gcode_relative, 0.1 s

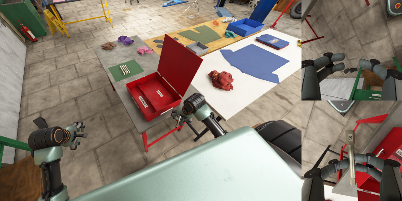R 351 -309 1006, 16 1 -99, 69 71 12, 10, tips 0 -13 129, 12 13 131, -12 14 131. L 439 262 1045, 38 0 -93, -87 35 -35, 27, tips 0 23 130, 12 -22 131, -12 -22 131. Base. Head -20 54. Camera 116 -34 1648, 55 -20 -81, -35 -94 -1

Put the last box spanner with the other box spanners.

T1 G91 G1 X0.5 Y0.9 Z0.1 A-0.1 B0.0 C0.0 S0.0
T2 G91 G1 X0.4 Y0.9 Z-0.4 A0.0 B0.0 C0.0 S27.6
M100 (base) 14.0 19.5 -1.0
